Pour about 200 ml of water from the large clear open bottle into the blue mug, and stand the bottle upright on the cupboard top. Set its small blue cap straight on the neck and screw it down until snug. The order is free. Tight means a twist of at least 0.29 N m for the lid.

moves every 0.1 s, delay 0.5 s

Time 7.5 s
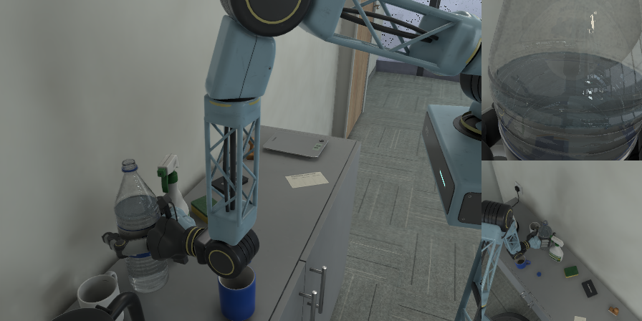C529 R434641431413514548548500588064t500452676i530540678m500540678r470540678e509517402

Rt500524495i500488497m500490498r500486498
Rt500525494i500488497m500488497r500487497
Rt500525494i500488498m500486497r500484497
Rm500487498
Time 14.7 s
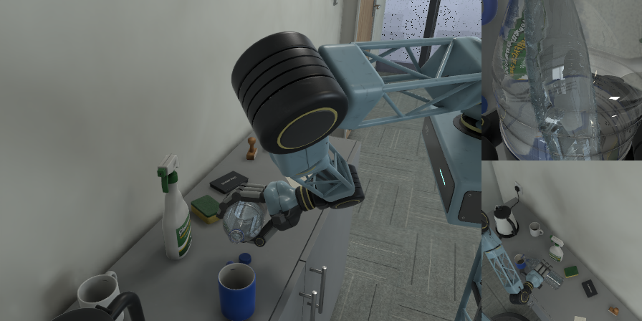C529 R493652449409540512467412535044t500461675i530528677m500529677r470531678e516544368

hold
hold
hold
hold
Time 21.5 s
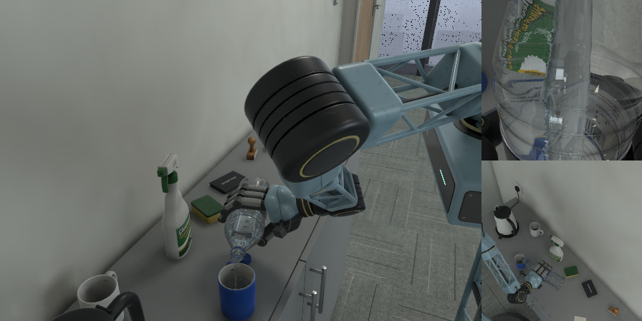C529 R494655451410539520464408518044t500461675i530528677m500529677r470531678e518550362

R500495499e502501497
Re503503494
Re504504492
Re504504492
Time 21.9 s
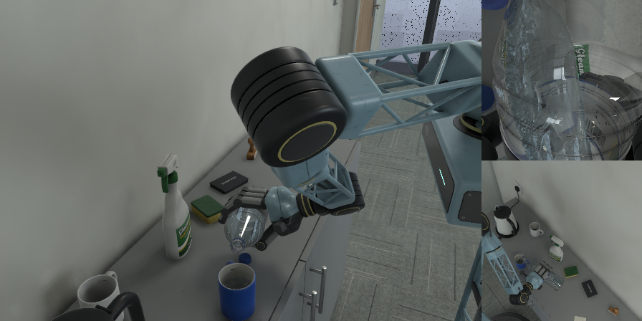C529 R494654450409539514466411532044t500461675i530528677m500529677r470531678e515546369

Re504504492
hold
R501498500503500498500
R501498500e505501492
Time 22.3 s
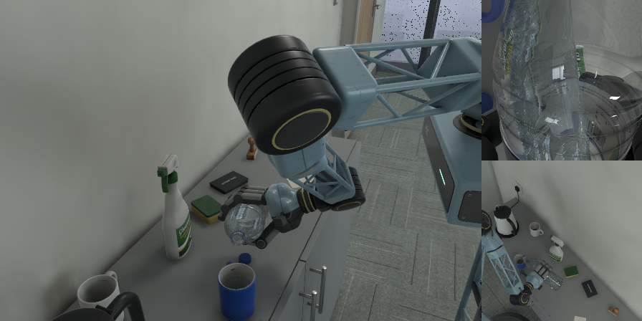C529 R494653449409540511467413535044t500461675i530528677m500529677r470531678e514545370

Re504502492
Re504501494
Re503502494
Re503502494
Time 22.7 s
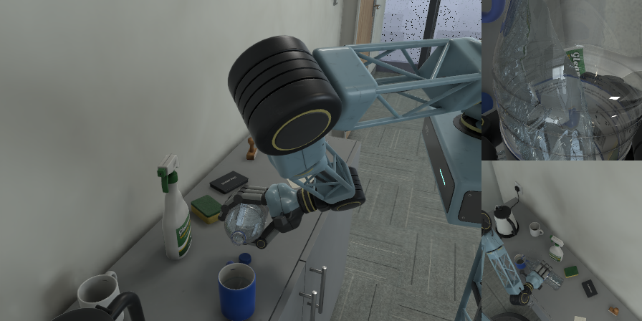C529 R493653449409540511466413535044t500461675i530528677m500529677r470531678e514546370

Re504502494
Re504502494
Re504502493
Re504502494
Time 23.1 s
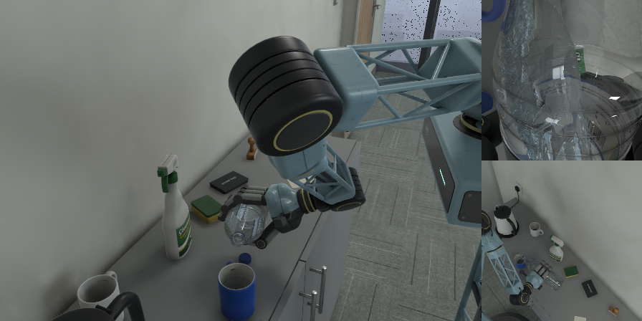C529 R493654449409540512466412534044t500461675i530528677m500529677r470531678e514546370

Re504502494
Re504502494
Re504502494
Re504502494
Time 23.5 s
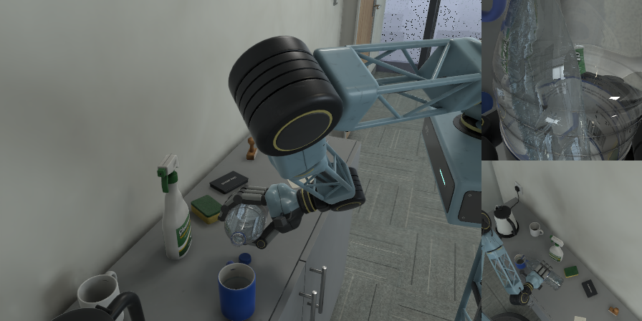C529 R493653449409540512466412534044t500461675i530528677m500529677r470531678e514546370

Re504502494
Re504502494
Re504502494
Re504502494
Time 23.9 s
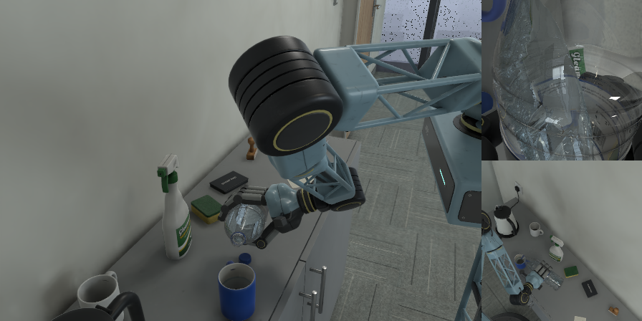C529 R493653449409540512466412534044t500461675i530528677m500529677r470531678e514546370

Re504502494
Re504502494
Re504502494
Re504502494
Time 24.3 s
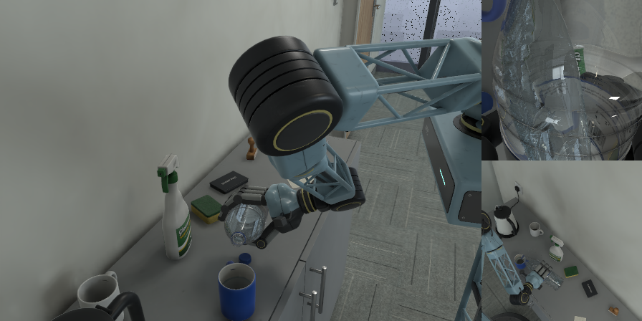C529 R493653449409540512466412534044t500461675i530528677m500529677r470531678e514546370

Re504502494
Re504502494
Re504502494
Re503502494
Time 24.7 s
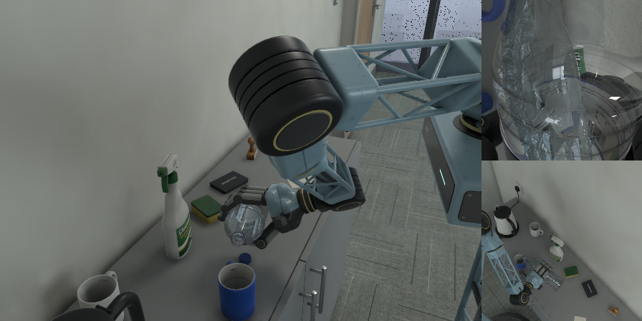C529 R493653449409540512466412534044t500461675i530528677m500529677r470531678e514546370

Re503502494
Re504502494
Re504502494
Re504502493
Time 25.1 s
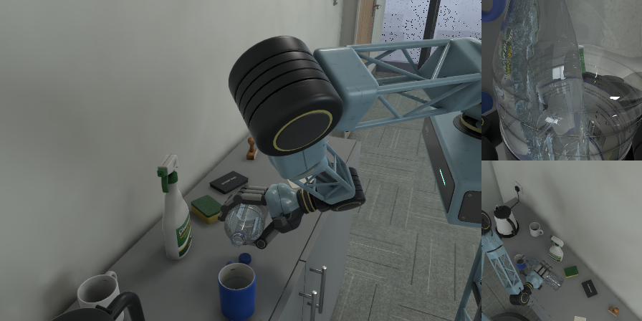C529 R493653449409540512466412534044t500461675i530528677m500529677r470531678e514545370

Re504502493
Re504502494
Re503502494
Re504502494
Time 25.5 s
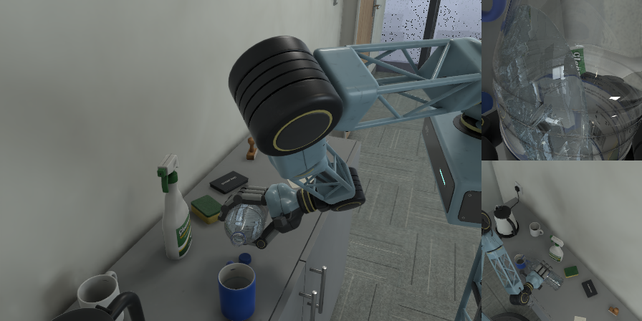C529 R493653449409540512466412534044t500461675i530528677m500529677r470531678e514546370

Re504502494
Re504502493
Re504502493
Re504502494
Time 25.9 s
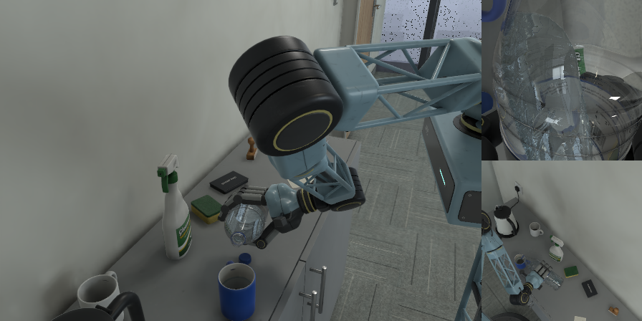C529 R493653449409540512466412534044t500461675i530528677m500529677r470531678e514546370

Re504502494
Re504502494
Re504502494
Re504502494
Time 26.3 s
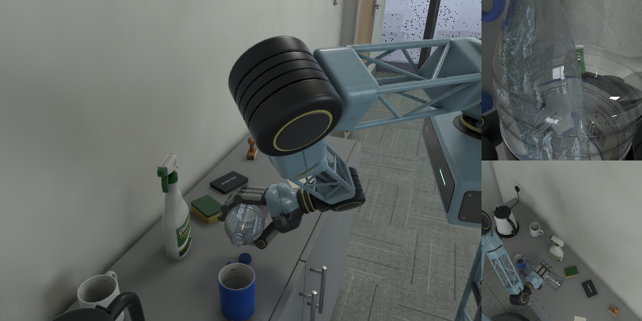C529 R493653449409540512466412534044t500461675i530528677m500529677r470531678e514546370

Re504502494
Re504502494
Re504502494
Re504502494
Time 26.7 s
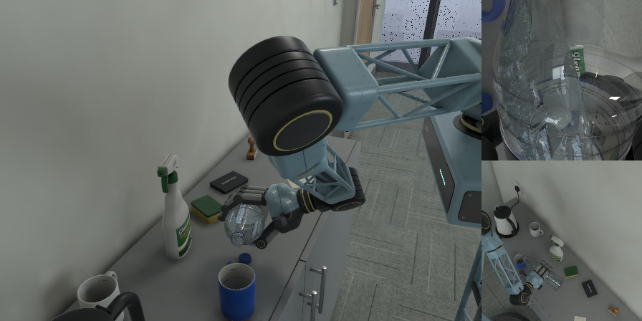C529 R493653449409540512466412534044t500461675i530528677m500529677r470531678e514546370

Re504502494
Re504502494
Re504502494
Re504502494
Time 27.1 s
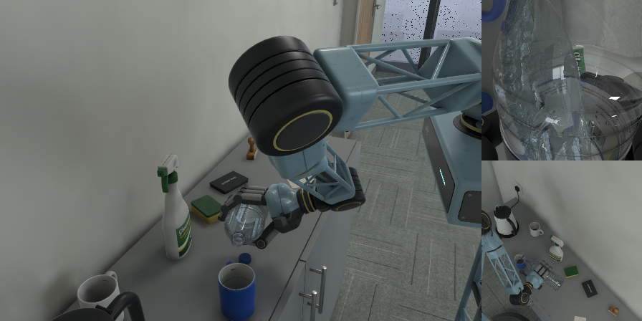C529 R493653449409540512466412534044t500461675i530528677m500529677r470531678e514546370

Re504502494
Re504502494
Re504502494
Re504502494
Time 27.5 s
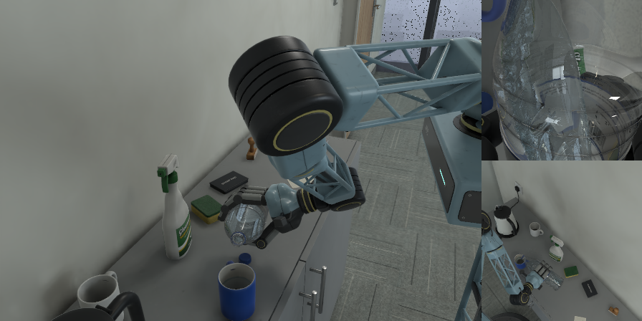C529 R493653449409540512466412534044t500461675i530528677m500529677r470531678e514546370

Re504502494
Re504502494
Re504502494
Re503501494
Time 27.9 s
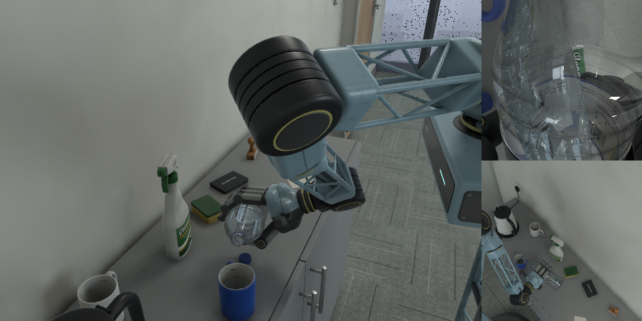C529 R493653449409540512466412534044t500461675i530528677m500529677r470531678e514546370

R500495499500501499500
R499492499498501501500
R497486497495502503500
R496481496493502505500
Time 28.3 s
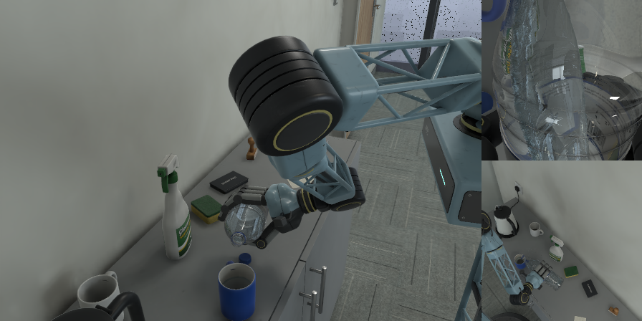C529 R493653449409540512466412534044t500461675i530528677m500529677r470531678e514546370

R493475493490503506500
R492473491488504508500e502479507
R489472489486505509500e503476506
R488474487486505508500e504472509
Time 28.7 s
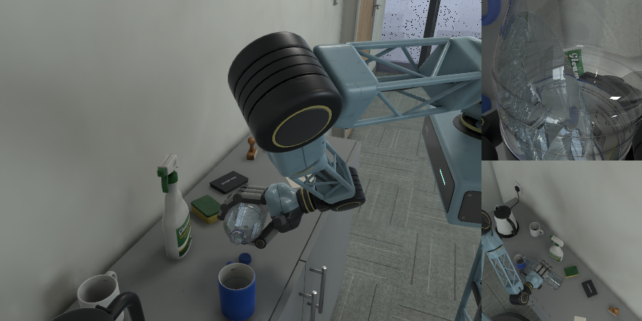C529 R493652449408538512469413538044t500461675i530528677m500529677r470531678e514543372

R486475486486506507500e506466511
R485476484486506507500e508467510
R484477482486506507500e510467509
R483479482486507506500e511468509
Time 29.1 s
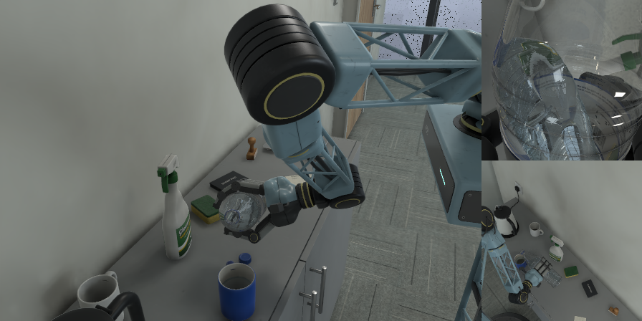C529 R490642446405528511482418554044t500461675i530528677m500529677r470531678e513534376

R481481482486507506500e512469508
R480483480486507505500e512471507
R479488478486508505500e511475507
R478489478485508505500e510477507
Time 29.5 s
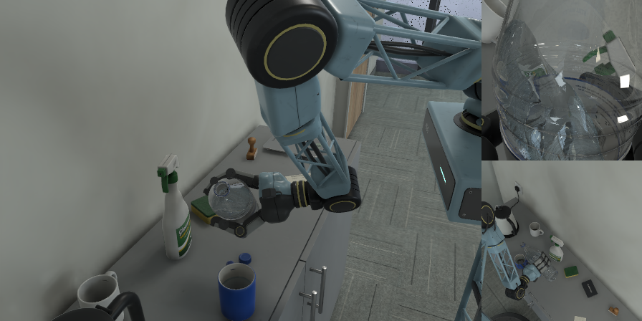C529 R483633440403518513497431572044t500461675i530528677m500529677r470531678e514521381

R476495477485508504500e509483506
R474498477485508503500e507486505
R473503475485509502500e504491505
R472506474484509502500e502495505
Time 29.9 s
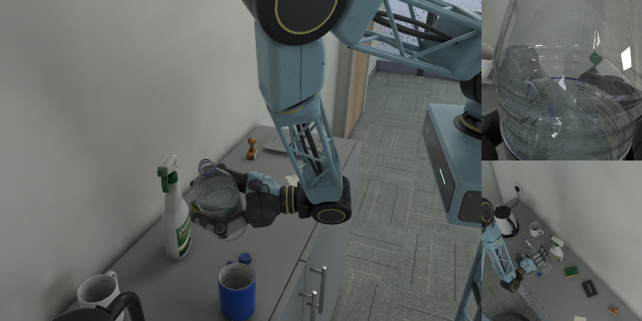C529 R475626432403511520512449585044t500461675i530528677m500529677r470531678e518510384

R472511474485508501500e500501504
R474513476486508501500e498505504
R479515481488506500500e497508502
R484515485491504499500
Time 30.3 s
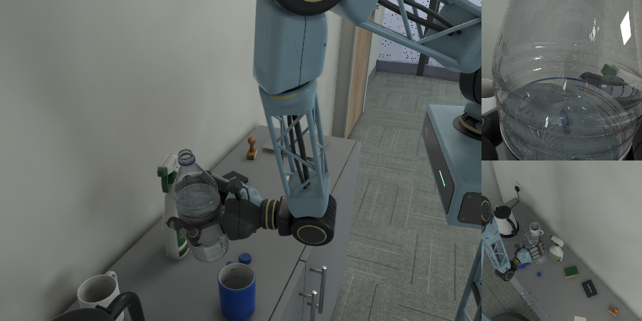C529 R465625423405508530527471592044t500462675i530528677m500529677r470531678e519505386

R491514492495502498500
R497513497497501499500
R500509500
R501505499
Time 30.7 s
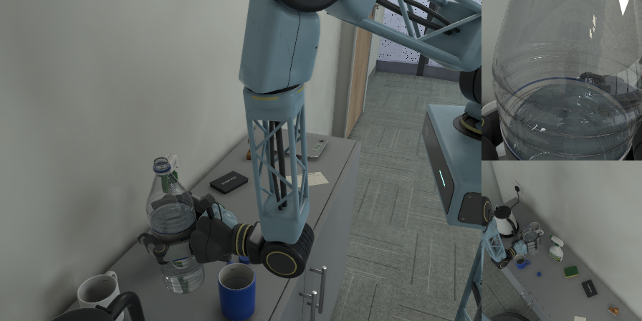C529 R454631413409511540539492592044t500462675i530528677m500529677r470531678e518509386

R501501500
hold
R501497500498500498500
R501497500
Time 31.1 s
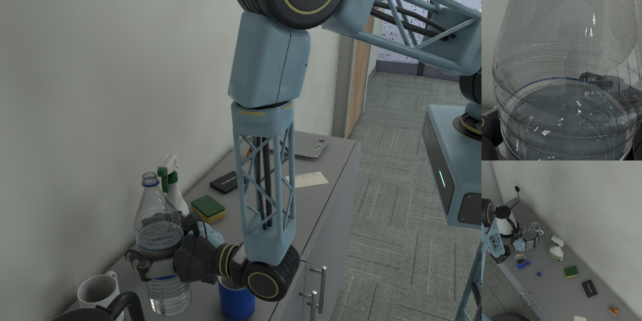C529 R450638410410513542542499591044t500462675i530528677m500529677r470531678e516514386

hold
hold
hold
hold
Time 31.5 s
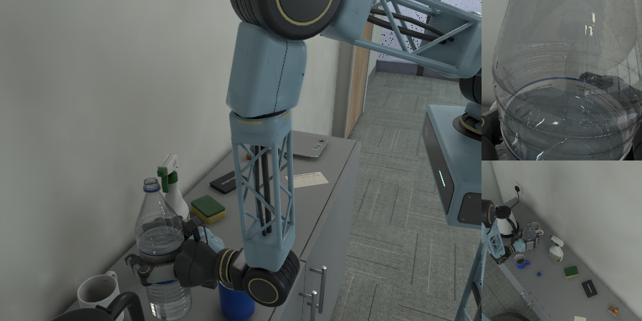C529 R450639410410513542542499591044t500462675i530528677m500529677r470531678e515515386

R501500500
R501502500
R501504500
R501503500499500499500
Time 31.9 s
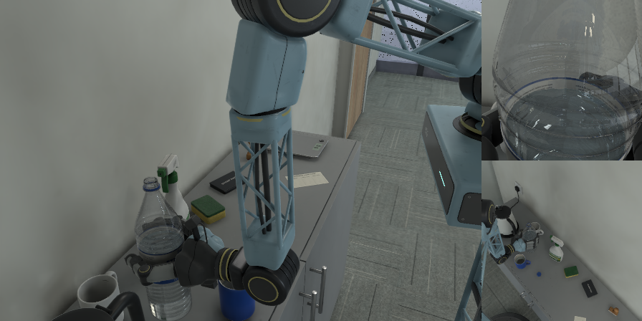C529 R450639410410514542542499591044t500462675i530528677m500529677r470531678e515514386

R501503500
R500498501
hold
hold
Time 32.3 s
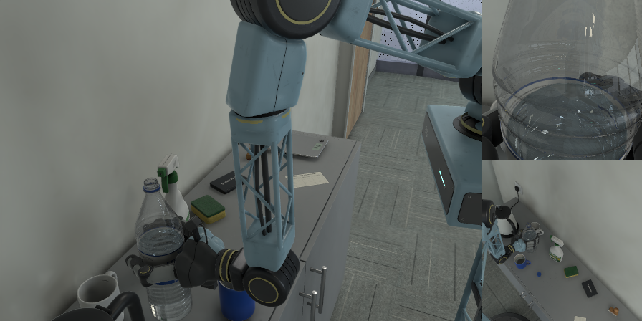C529 R450640410410514542542499591044t500462675i530528677m500529677r470531678e515516386

hold
hold
hold
R500500500500500501500t500519495i500496500m500491498r500495499
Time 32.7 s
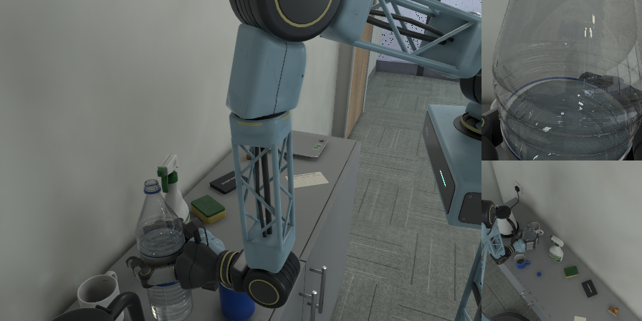C529 R450641410410515542542500591044t500462675i530528677m500529677r470531678e515515386

Rt500504503i500512505m500506503r500509503
Rt500477508i500552504m500529506r500547504
Rt500453504i500580489m500549504r500579489
Rt500451498i500577478m500546499r500578478
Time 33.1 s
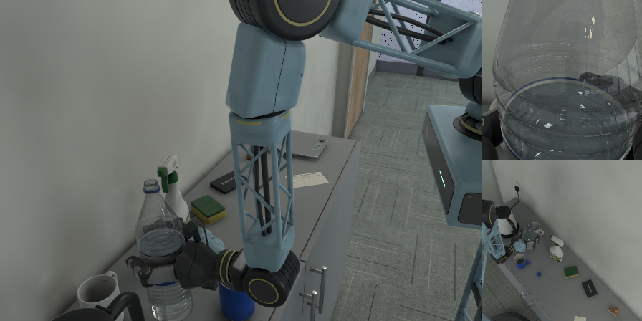C529 R450641410410514542542500591044t500462675i530528677m500529677r470531678e515515386

Rt500464494i500542482m500530496r500543482
Rt500481494i500516490m500519495r500516490
Ri500511491r500510491
Rm500506498
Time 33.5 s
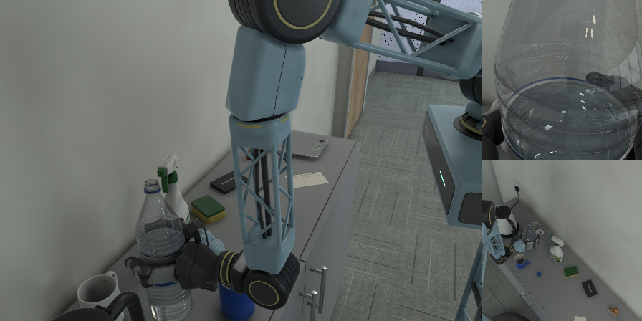C529 R450641410410513542542500591070t500452680i530558684m500545682r470557684e515516386

R502499499t500501499m500497499r500507494
R507498498t500505500i500502498m500493500
R513498495500499499500t500509500m500490500
R520497493500497498500t500510500m500490500
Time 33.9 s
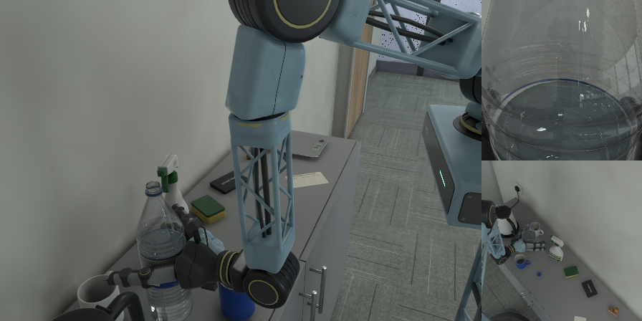C529 R450641410410513542542500591152t500410677i530616664m500587679r470617664e515516386

R525497493500494497500t500510499m500489499
R528497494501491495500t500508499m500489499
R529498496501488493500t500507500m500490500
R529498498501485492500t500506500m500490500
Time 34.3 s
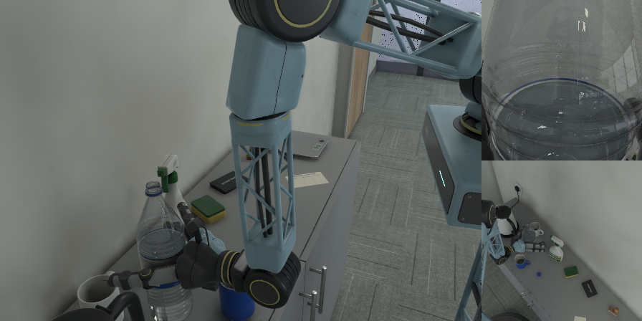C529 R451640409410514542542500591152t500411676i530624657m500586678r470625657e515516386

R527498500501484491500t500507500m500489500
R525499503501484490500t500508500m500488500e506481508
R522498506502485489500t500508499m500488500
R519498511503486487500t500509499m500488500
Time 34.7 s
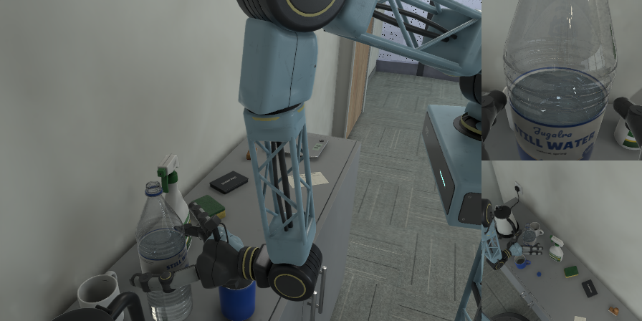C529 R462639406407519533533497594124t500423676i530624657m500570678r470625657e517510385

R516497515503488486500t500509500m500488500
R513496518503489484500t500509500m500488500
R512495520504490484500t500509500m500488500
R511494521504492483500t500510500m500495500
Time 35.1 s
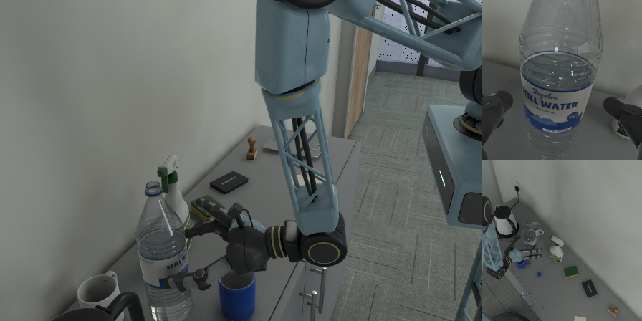C529 R473639406406531512510493599103t500431676i530624657m500557678r470625657e520503388

R512495521505493482500t500510500m500495500e526458523
R511494521506495482500t500510500m500496500
R512494521507496482500t500511500
R512494521507497482500t500511500
